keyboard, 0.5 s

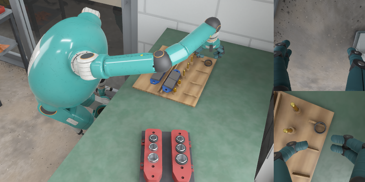R 364 879 1207, 14 95 29, 99 -13 -7, 46, tips 0 -32 129, 12 31 131, -12 31 131. L -270 1595 1611, 0 100 0, 7 0 -100, 126, tips 0 75 145, 12 -74 147, -12 -74 147. Base. Camera 1812, 0 68 73, 100 0 0

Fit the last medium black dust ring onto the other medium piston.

R> d5 f9 w16
